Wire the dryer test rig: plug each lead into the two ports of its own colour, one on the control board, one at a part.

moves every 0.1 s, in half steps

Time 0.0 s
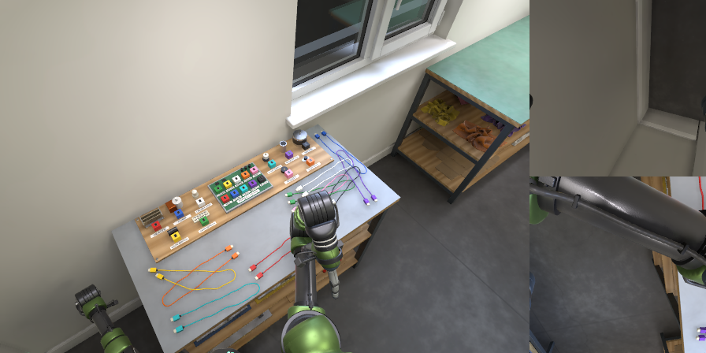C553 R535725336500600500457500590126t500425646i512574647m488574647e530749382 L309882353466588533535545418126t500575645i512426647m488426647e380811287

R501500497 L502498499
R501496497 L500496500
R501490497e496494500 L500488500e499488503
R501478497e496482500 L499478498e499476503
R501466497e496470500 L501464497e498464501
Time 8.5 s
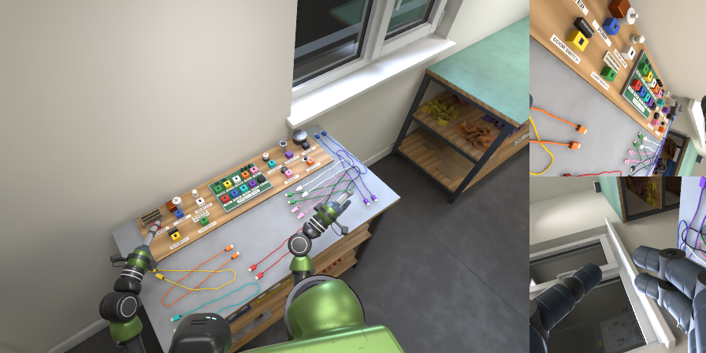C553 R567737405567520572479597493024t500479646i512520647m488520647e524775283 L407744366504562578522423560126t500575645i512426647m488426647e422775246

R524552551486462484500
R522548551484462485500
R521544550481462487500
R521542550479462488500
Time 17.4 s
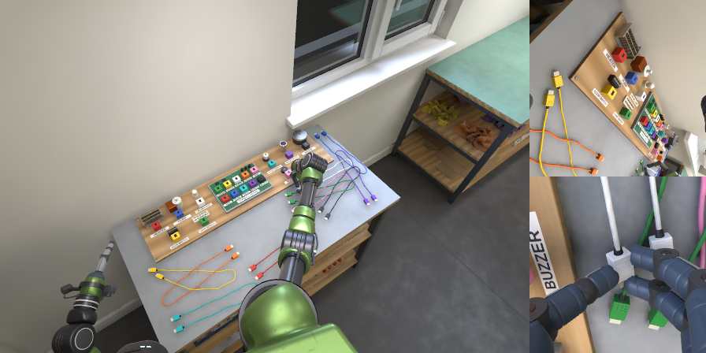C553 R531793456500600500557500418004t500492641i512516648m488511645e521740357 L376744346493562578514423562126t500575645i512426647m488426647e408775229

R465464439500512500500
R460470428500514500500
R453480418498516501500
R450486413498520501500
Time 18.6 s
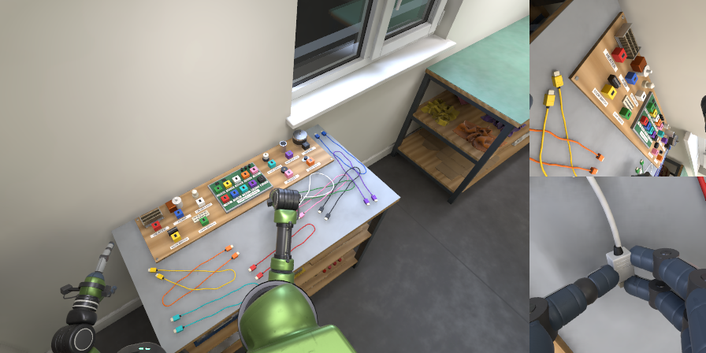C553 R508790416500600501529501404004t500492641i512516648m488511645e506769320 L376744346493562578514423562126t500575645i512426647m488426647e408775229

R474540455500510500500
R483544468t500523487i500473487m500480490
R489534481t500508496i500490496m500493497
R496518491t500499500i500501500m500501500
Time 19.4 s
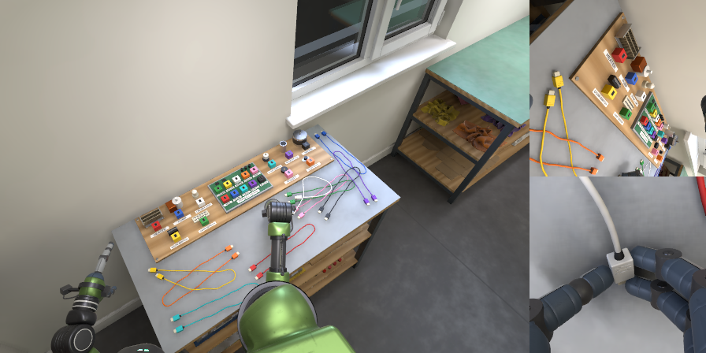C553 R504797410500600501525501403010t500488641i512518647m488513644e504772312 L376744346493562578514423562126t500575645i512426647m488426647e408775229

Rt500499500i500505501m500505501
hold
Ri500507502
hold
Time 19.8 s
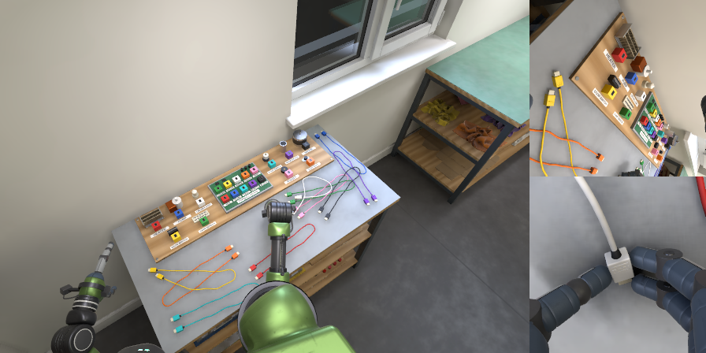C553 R504797410500600501525501403013t500487642i512517646m488518645e504772312 L376744346493562578514423562126t500575645i512426647m488426647e408775229

Ri500508503m500499500
Ri500509503
Ri500510504
hold
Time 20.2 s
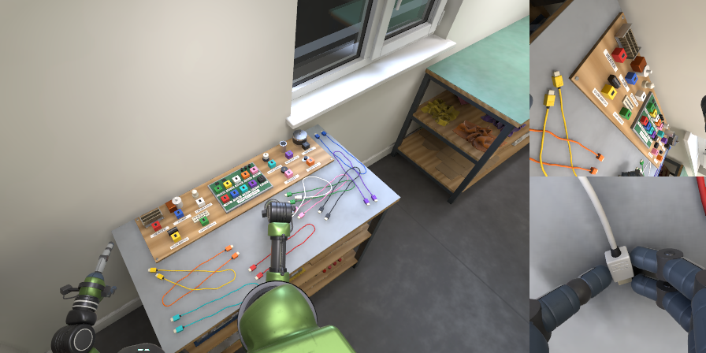C553 R504797410500600501525501403014t500487642i512518646m488517645e504772312 L376744346493562578514423562126t500575645i512426647m488426647e408775229

Ri500511504m500499500
R501500497500500500500i500512504
Rm500499500
R501500497i500513504
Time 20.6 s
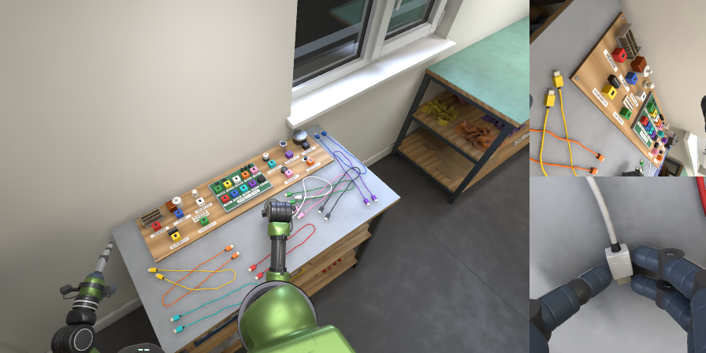C553 R504796410500600501525501403015t500487642i512521648m488517645e504772312 L376744346493562578514423562126t500575645i512426647m488426647e408775229

hold
Ri500510502
R501504497
Rt500496501i500513500m500503500
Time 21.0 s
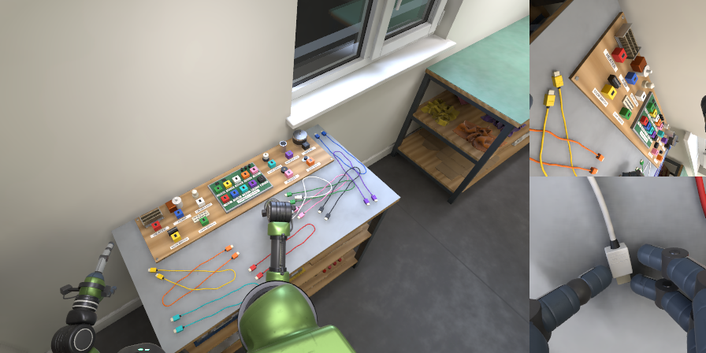C553 R504796410500600501525501403016t500487641i512524649m488517645e504772312 L376744346493562578514423562126t500575645i512426647m488426647e408775229

Rt500492503i500511500m500505501
Rt500491503i500509499m500505501
Ri500504499m500504501
Rt500496501i500502499
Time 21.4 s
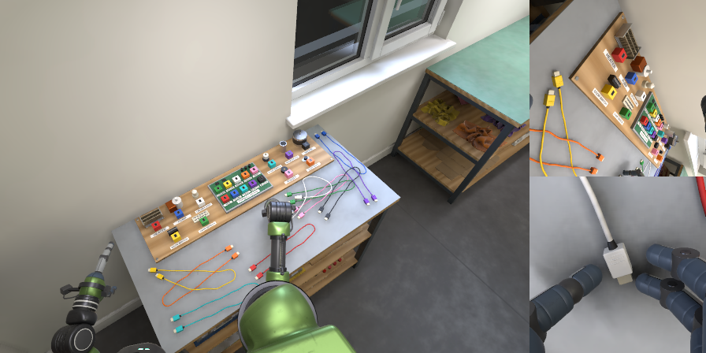C553 R504797410500600501525501403030t500479644i512530648m488521646e504772312 L376744346493562578514423562126t500575645i512426647m488426647e408775229

Rt500498501i500500499
Rt500498501i500499500
Ri500497500
Ri500496500
Ri500495500
Ri500495500
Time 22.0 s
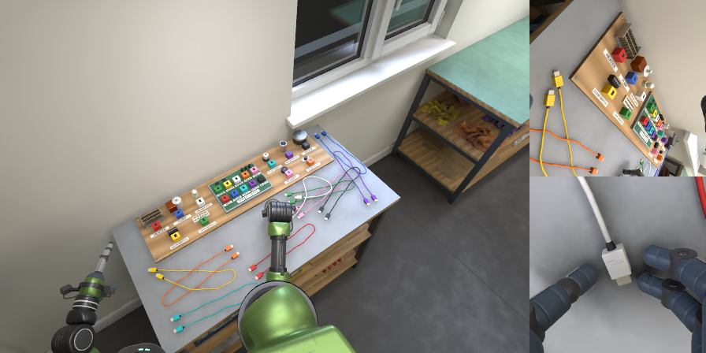C553 R504797410500600500525500403031t500476645i512527647m488522646e504772312 L376744346493562578514423562126t500575645i512426647m488426647e408775229

Rt500503500i500495500m500498501 L501504497502500504500t500492500i500509500m500509500
R501496497i500495500 L501514493506500508500t500488500i500512500m500512500
R501484497t500503499i500497499m500498499 L502528486510498513500t500488500i500511500m500511500
R501466497t500513496i500490497m500490497 L501540479516494519500t500489499i500511499m500511499
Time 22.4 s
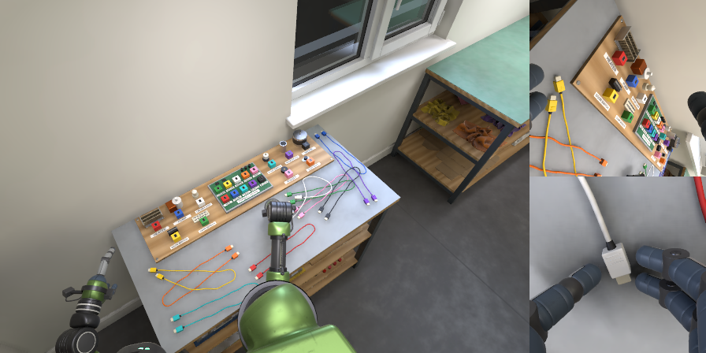C553 R504796410500600500525500403025t500479645i512522646m488520646e504772312 L376747345489559580517422560108t500563646i512438647m488438647e410775226

R498452496504496503500t500501500i500498500m500499500 L500552471518488525500t500489500i500511500m500511500
R494448492512488507500t500498501 L500558467521484530500t500489500i500511500m500511500
R474444483523478511500 L502560466521480530500t500488500i500512500m500512500
R443438469531468514500 L504558467518478529500t500488500i500512500m500512500
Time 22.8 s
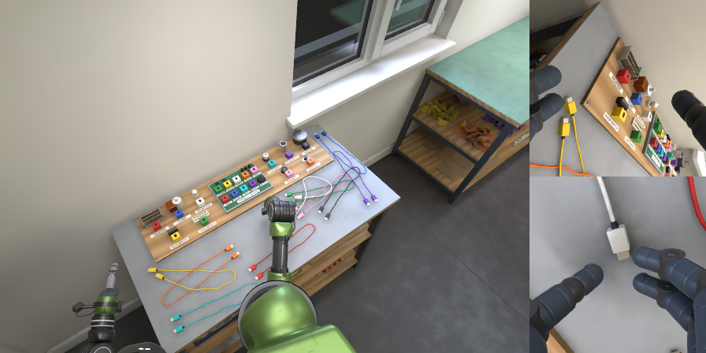C553 R502787409495600508532509406022t500480645i512520646m488519647e505772311 L376756340473546585526419552080t500549646i512452647m488452647e417774210

R412436460532464516500t500491500i500508500m500509500 L503554470513476527500t500489500i500512500m500512500
R393440451530464517500t500483500i500516500m500517500 L504548471509474524500t500488500i500512500m500512500
R390448450526468517500t500476500i500524500m500524500 L504544476504474522500t500488500i500512500m500512500
R395454450523470516500t500473500i500527500m500527500 L505536478500474520500t500488500i500512500m500512500
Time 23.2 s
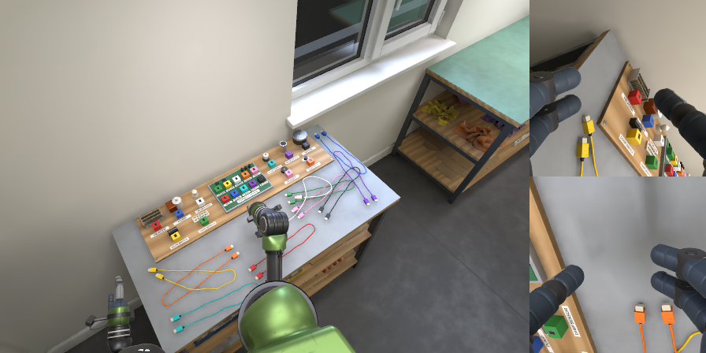C553 R484777401483596523548529417059t500461646i512537647m488537647e503774302 L376764336455537581529420552052t500535646i512466647m488466647e418772199

R400458452520472515500t500473500i500528500m500528500 L507528481498474519500t500488500i500512500m500512500
R397458451520472515500t500473500i500528500m500527500 L509526482492474517500t500488500i500512500m500512500
R392454449520472515500t500479500i500521500m500521500 L509524482486472518500t500494499i500504499m500504499
R387452447523472516500t500485499i500515499m500515499 L508526481478470515500t500482494i500514496m500514496
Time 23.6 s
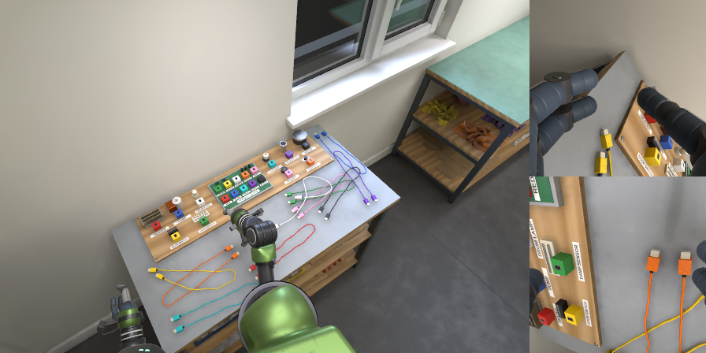C553 R466770394472591531558542430122t500430646i512569647m488569647e502775294 L377769333439535572528425560029t500523645i512477646m488477646e414771197

R385452444523470516500m500508499 L508522483474470515500t500495499i500504499m500504499
R385452444524470518500 L508516485471470514500t500484494i500513496m500513496
R384454442521470517500t500499500 L509510487468472513500t500506503i500497502m500497502
R386454441521470517500 L509508487466474512500
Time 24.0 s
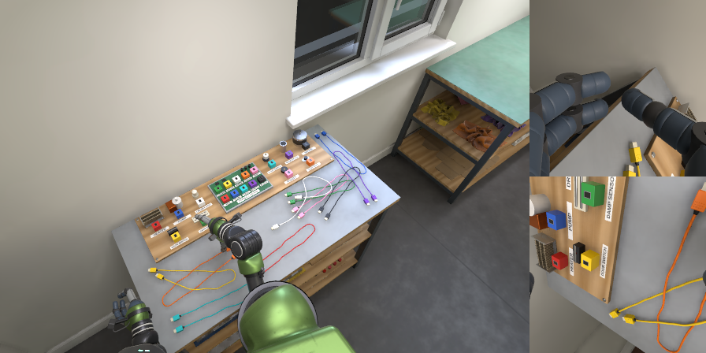C553 R446762384458583537564556448126t500425645i512574646m488574646e502775288 L378772330426540554522439576013t500514643i512484645m488484645e410773201

R386454441521470517500 L507504488464476508500
R387452443523470516500 L507504488463476506500
R385452444523470516500 L506500490463476506500
R385452444523470516500 L506498490463478506500
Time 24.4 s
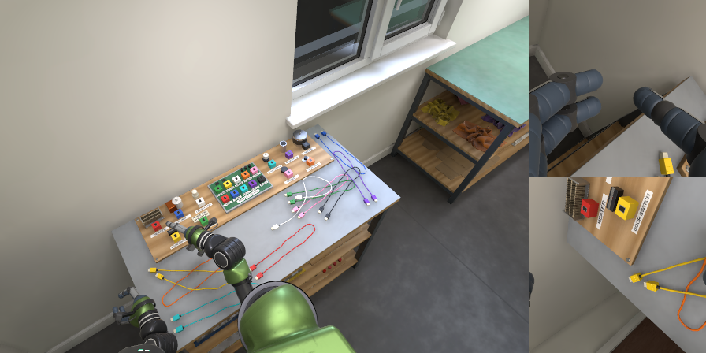C553 R426754375445574539567567467126t500425645i512574646m488574646e502775287 L379773328418546533512457590024t500521646i512480646m488480646e409774209

R388452445521470517500 L506496490462480505500
R401458449518474516500 L506496490464480504500
R420464456516480515500 L506494490463480502500
R439474465511484510500 L506494490461480503500
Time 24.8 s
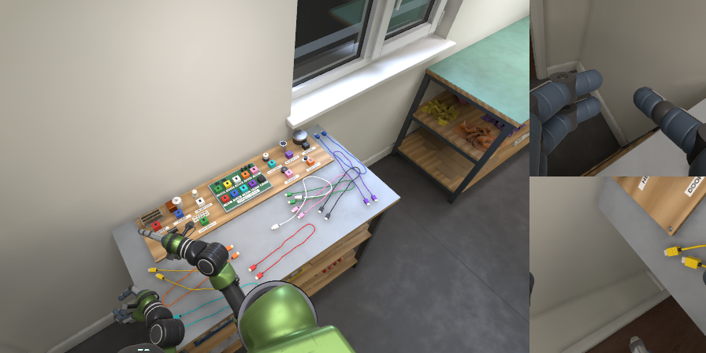C553 R409747367434565538564575484126t500425645i512574646m488574646e500775289 L380772326414549513502478598024t500521646i512480646m488480646e410775220

R457480474508488507500 L505492491461480503500
R474488483 L505492491461480503500
R488494493504496503500 L503494492463480502500
L502494490461480503500
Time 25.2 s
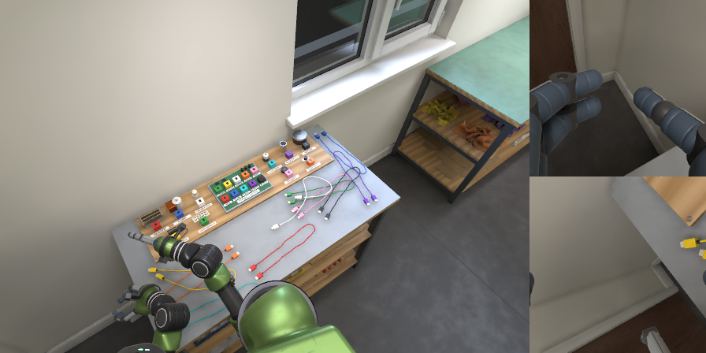C553 R405745365431562537563577489126t500425645i512574646m488574646e499775290 L380771324413548492491500600024t500521646i512480646m488480646e413775231

L502494490463482502500
L502492490468484502500
L503492492473486499500
L502494495478490501500
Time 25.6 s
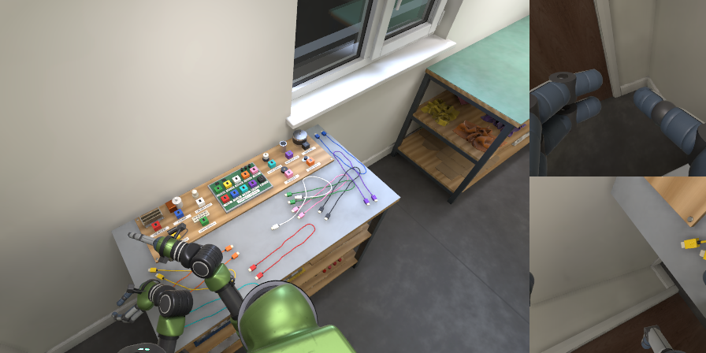C553 R404745365430562537563577489126t500425645i512574646m488574646e499775289 L381770323414544475482519596024t500521646i512480646m488480646e415774240

L502494495485492501500
L502496495491496500500
hold
hold
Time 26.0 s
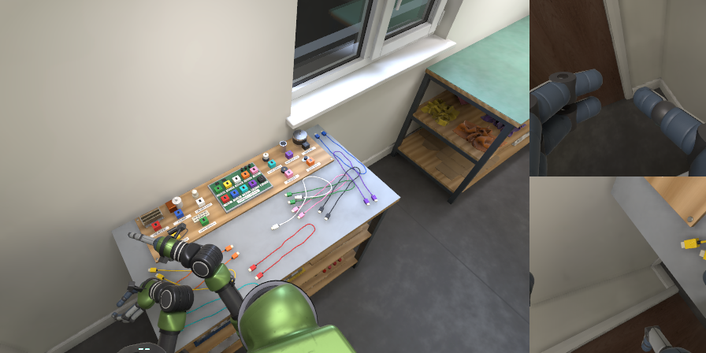C553 R405745365430562536563577489126t500425645i512574646m488574646e499775289 L381770322414542471480524595024t500521646i512480646m488480646e415773243

hold
hold
L500500500 B500496500
B500490500
B500483500
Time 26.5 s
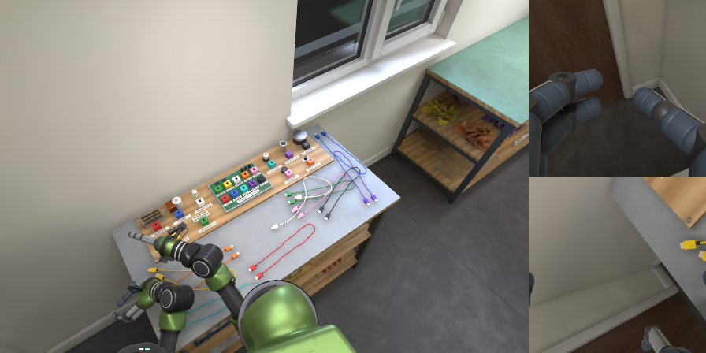C553 R405745365431562537563577490126t500425645i512574646m488574646e501775290 L382770323414543471480524595024t500521646i512480646m488480646e417773244

B501476500
B501468500
B501462500
B500456500
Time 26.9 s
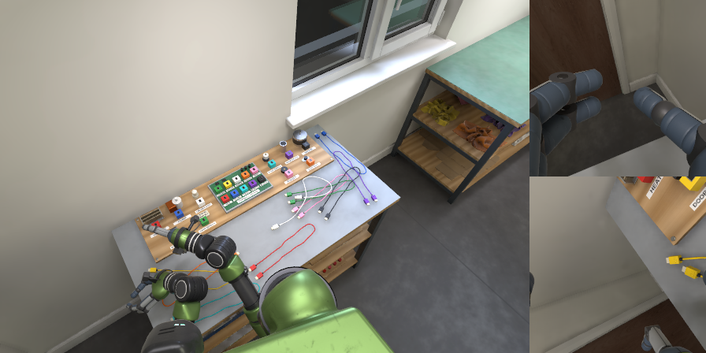C553 R416745373431562537563577489126t500425645i512574646m488574646e511775298 L392770330414543471480524595024t500521646i512480646m488480646e427773252

B501451500
B501446500
B501441500
B501437501
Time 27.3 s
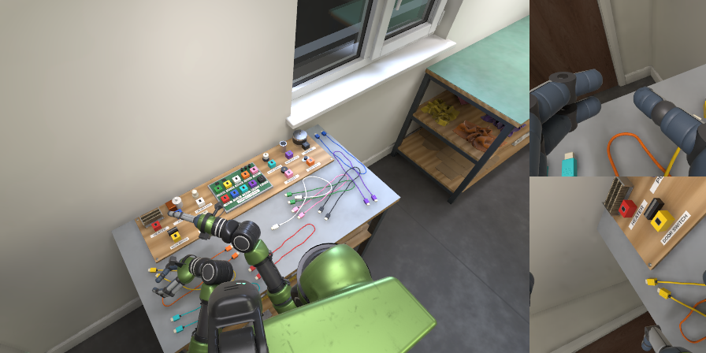C553 R435745386431562537563577489126t500425645i512574646m488574646e530775311 L411770343414543471480524595024t500521646i512480646m488480646e446773264

R504498498 B501434501
B501431500
B501429500
B501428500
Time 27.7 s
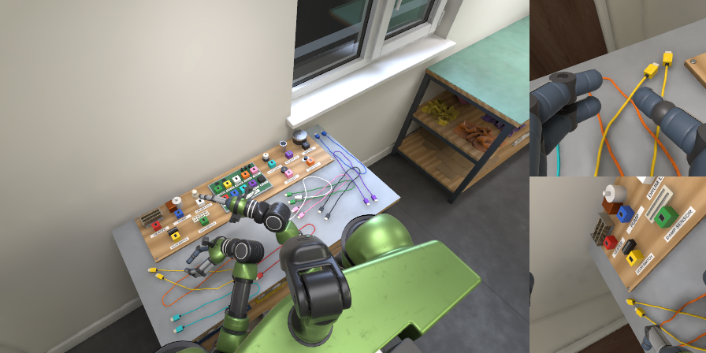C553 R459745402430562536563577490126t500425645i512574646m488574646e554775327 L435770360414543471479524595024t500521646i512480646m488480646e470773281

B501428500
B501428500
B501429500
B501431500
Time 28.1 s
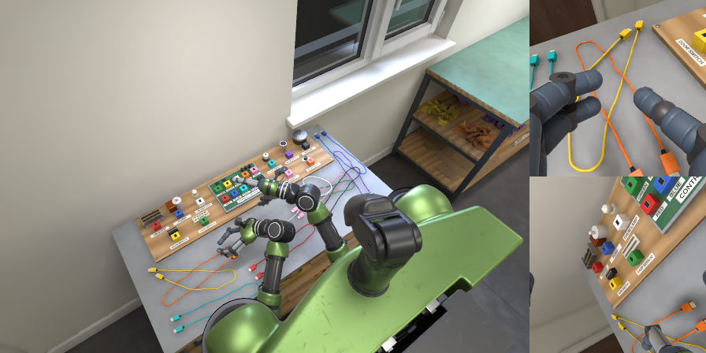C553 R484745420430562536563577490126t500425645i512574646m488574646e579775345 L461770378414542471479524595024t500521646i512480646m488480646e495773299

B501433500
B501436501
B501440501
B501445500
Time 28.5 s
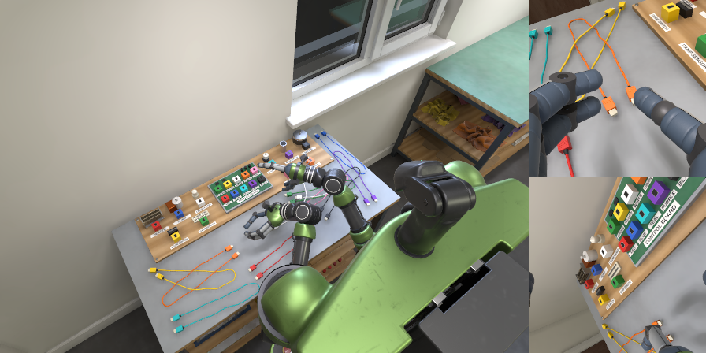C553 R507745436430562536563577490126t500425645i512574646m488574646e602775361 L483770393414542470479524595024t500521646i512480646m488480646e518773314

B501450500
B501455500
B501461500
B500467500
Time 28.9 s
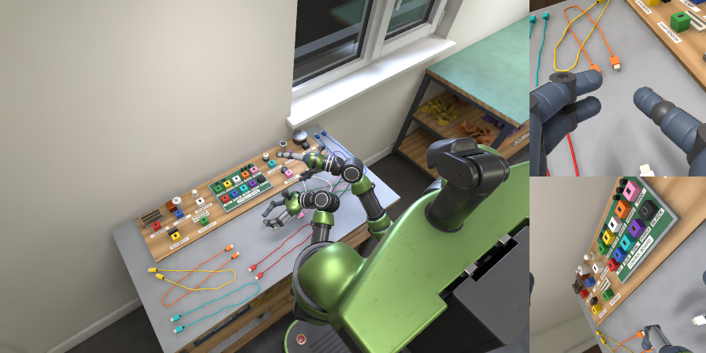C553 R523745447430562536563577490126t500425645i512574646m488574646e618775372 L499770405414542470479524595024t500521646i512480646m488480646e534773326

B500474500
B500481500
B501489500
B500495500
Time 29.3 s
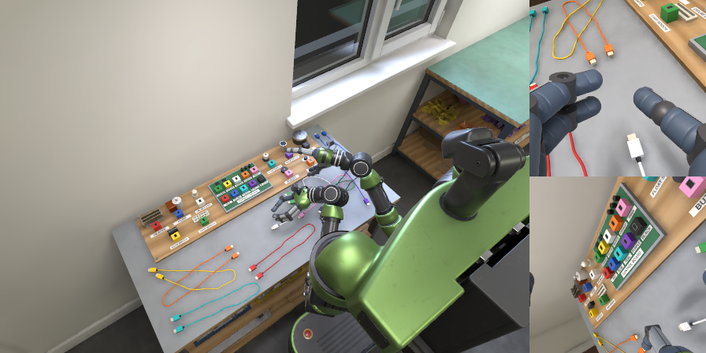C553 R530745452430562536563577490126t500425645i512574646m488574646e625775377 L507770410414542470479524595024t500521646i512480646m488480646e541773330

hold
hold
hold
hold
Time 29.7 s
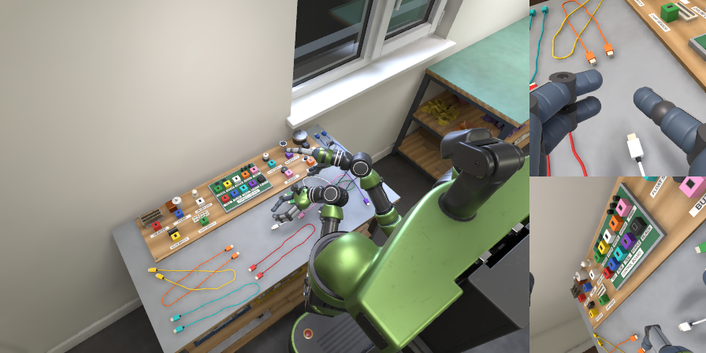C553 R530745452430562536563577490126t500425645i512574646m488574646e625775377 L506770409414543470479524595024t500521646i512480646m488480646e541773331

hold
hold
hold
L502526499
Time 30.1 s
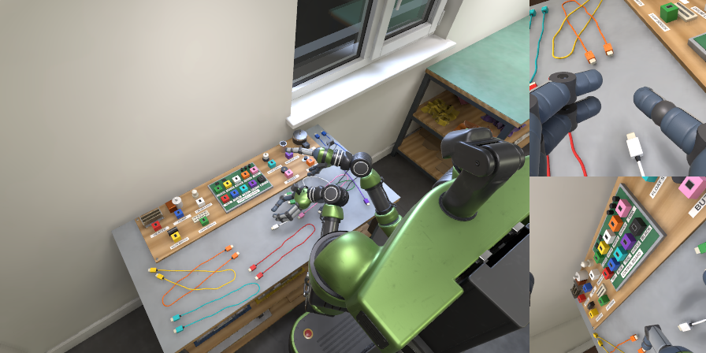C553 R530745452430562536563577490126t500425645i512574646m488574646e625775377 L507770410414543470479524595024t500521646i512480646m488480646e541773331

L504554503
L504578505
L504584505500502500500
L506586504
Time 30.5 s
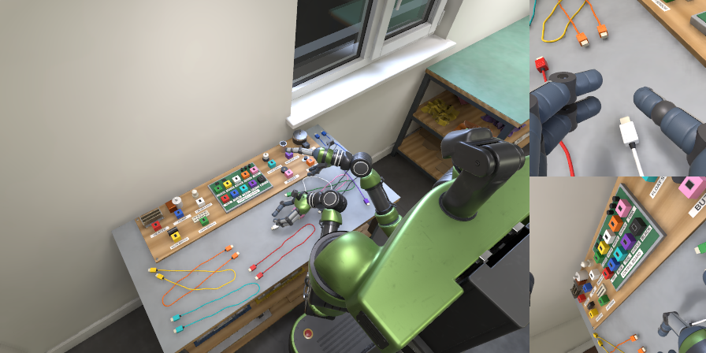C553 R530745452430562536563577490126t500425645i512574646m488574646e625775377 L507782411414542471479524595024t500521646i512480646m488480646e541774328

L506582504
L504570503
L503554501
L502538499
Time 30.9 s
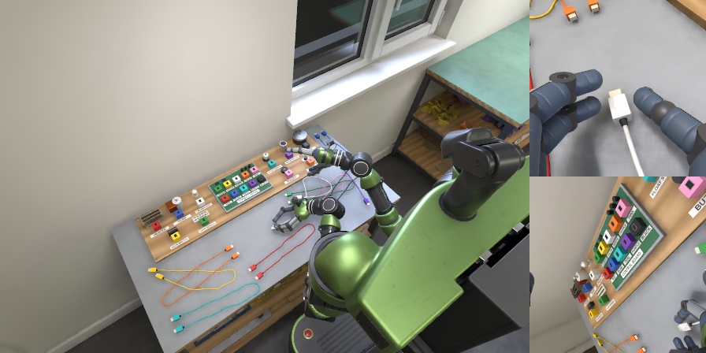C553 R530745452430562536563577490126t500425645i512574646m488574646e625775377 L508794411414542471480524595024t500521646i512480646m488480646e541774327

L501526497
L499516498
L499508498
L499504498
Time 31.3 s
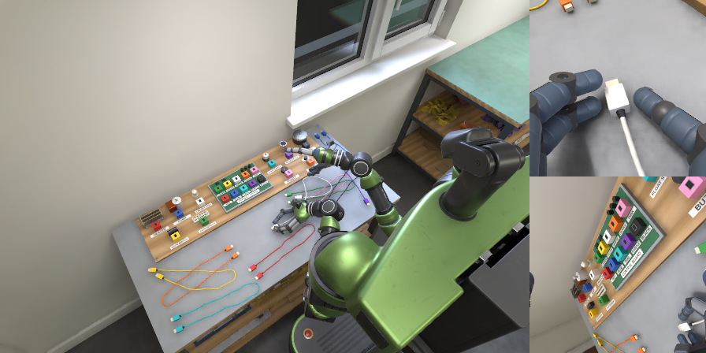C553 R530745452430562536563577490126t500425645i512574646m488574646e625775377 L508797411414542471480524595024t500521645i512480646m488480646e541774327

hold
Lt500495500i500505500m500505500
L501500497
Lt500495500i500505500m500505500
Lt500495500i500505500m500506500
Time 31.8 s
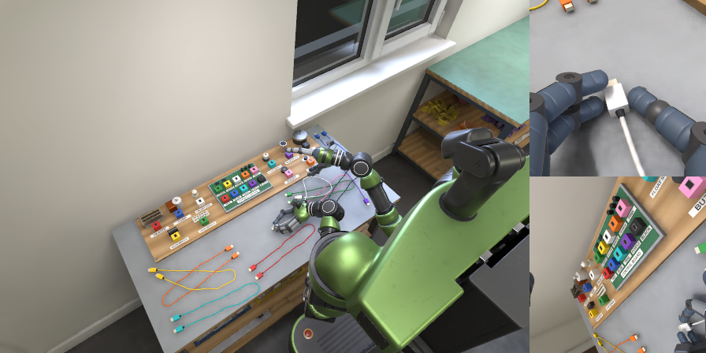C553 R530745452430562536563577490126t500425645i512574646m488574646e625775377 L508797411414542471480524595015t500516646i512485647m488482647e541774327

Lt500495500i500505500
Lt500495500i500505500m500507499
Lt500495500i500505500m500508499
Lt500500499i500505500m500503499
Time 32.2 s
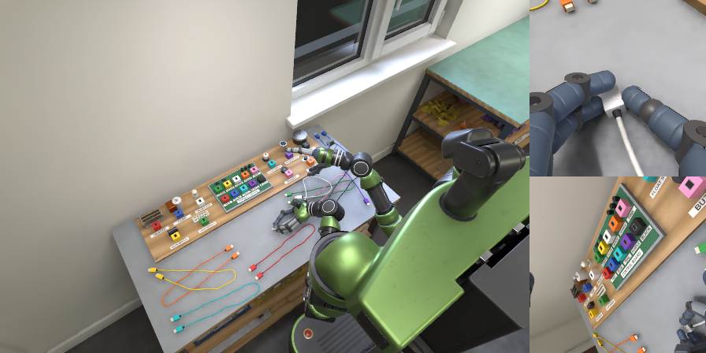C553 R530745452430562536563577490126t500425645i512574646m488574646e625775377 L508797411414542471480524595008t500512646i512490647m488483648e541774327

Lt500501500i500505500
Lt500498499i500503500m500504498
Lt500483493i500510495m500516494
Lt500470482i500520488m500527488
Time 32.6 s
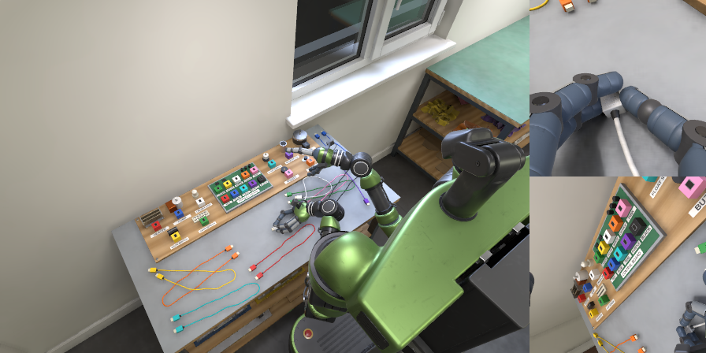C553 R530745452430562536563577490126t500425645i512574646m488574646e625775377 L508797411414542471480524595001t500508644i512498645m488483648e541774327

Lt500464474i500526483m500536481
Lt500468477i500521486m500538479
Lt500471480
Lt500473482i500517489m500540478
hold
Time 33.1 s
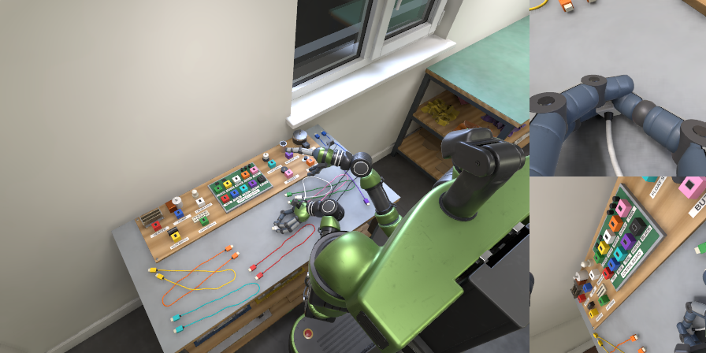C553 R530745452430562536563577490126t500425645i512574646m488574646e625775377 L508797411414542471480524595000t500504642i512503642m488482648e541774327

hold
L498496496506504499500
L498490496515506499500
L500478496525510497500
L500468496531514496500t500477486i500514491m500537480
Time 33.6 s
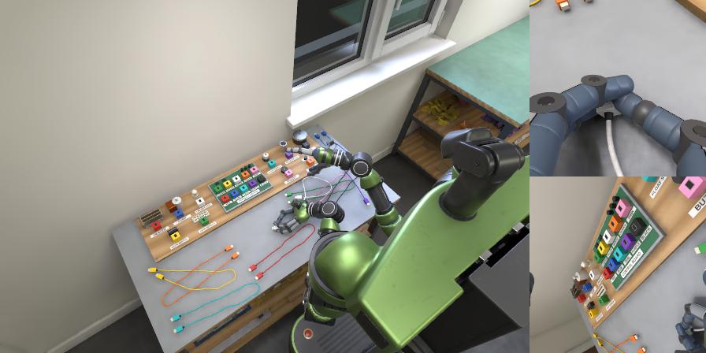C553 R530745452430562536563577490126t500425645i512574646m488574646e625775377 L508796411414545477483518597000t500504642i512503642m488482648e540775323

L499462494536516496500t500482491i500510494m500533483
L497460495539518497500t500487495i500506497m500528487
L496460495541518498500t500491497i500502499m500525489
L495462498541520498500t500488495i500504498m500526488
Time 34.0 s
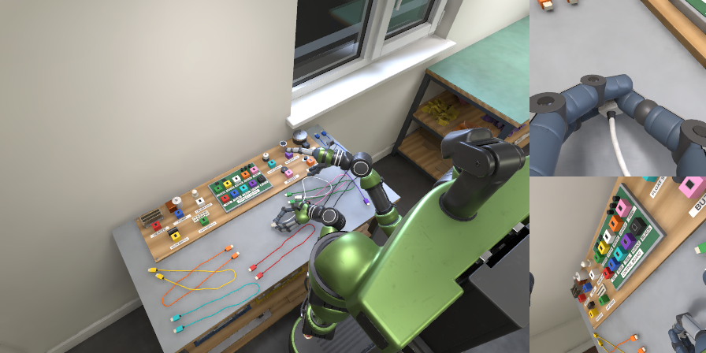C553 R530745452430562536563577490126t500425645i512574646m488574646e625775377 L507789411413550496493496600000t500507644i512502642m488482648e538775313

L495464498540520496500t500488495i500503498m500524489
L493466499540520496500t500486493i500505497m500525488
L492468502540522496500t500488495i500504498m500523490
L490472502540522496500t500486493i500505497m500525488
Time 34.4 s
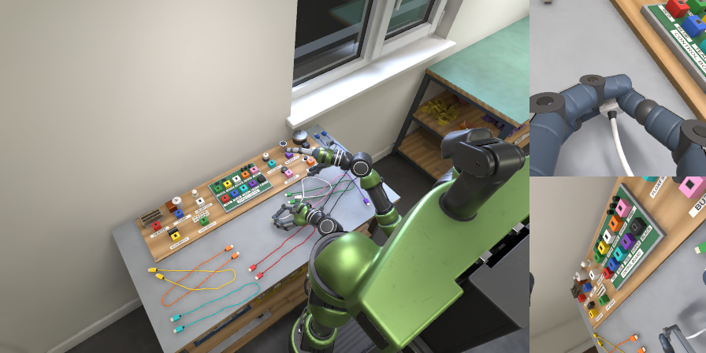C553 R530745452430562536563577490126t500425645i512574646m488574646e625775377 L506784412416550518504473596000t500507644i512501643m488483648e535775302

L489474505539522495500t500488495i500504498m500524490
L489478505539522495500t500486493i500505497m500525488
L488480508539524493500t500488495i500504498m500524489
L486482509539526493500
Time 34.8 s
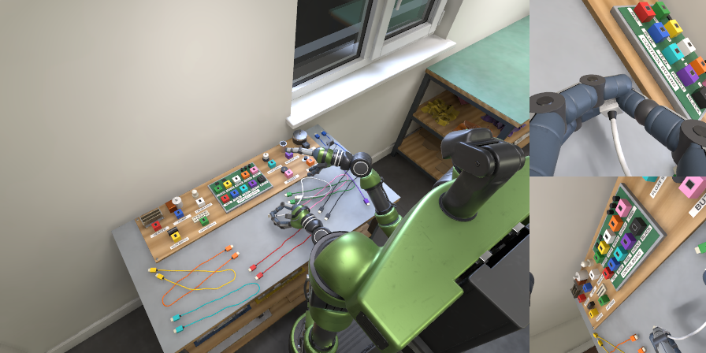C553 R530745452430562536563577490126t500425645i512574646m488574646e625775377 L504780414421547540515451586000t500507644i512501643m488483648e535773292

L485486510535528490500
L485488511534528488500t500486493i500505497m500525488
L484490512531528485500t500488495i500504498m500524489
L484492514525530484500
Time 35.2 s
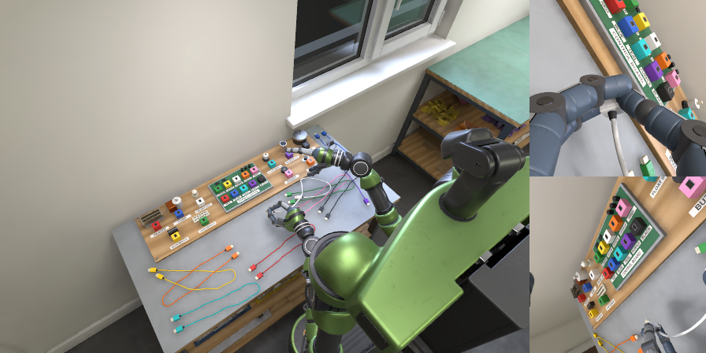C553 R530745452430562536563577490126t500425645i512574646m488574646e625775377 L502777416432541561523434571000t500507644i512501643m488483648e538771284

L485494516518528483500
L489500514509526482500
L489498514508522483500
L492494515506520484500
